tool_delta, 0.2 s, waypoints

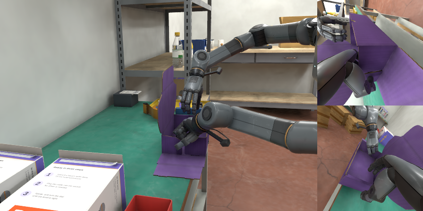R 142 334 1151, -4 100 -3, -42 -5 -91, 62, tips 16 9 123, 27 87 125, 6 89 125, -16 84 121. L 48 405 929, -72 69 7, -11 -1 -99, 0, tips 17 -32 108, 24 -52 110, 6 -45 64, -14 -43 56. Base. Camera 1199, -1 27 96, 100 3 0

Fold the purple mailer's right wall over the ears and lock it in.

R502508497495497518498t500499500i500498500m500496499r500501500 L494502484504513492514t500510500i502485499m500501507r500501505 B500500500
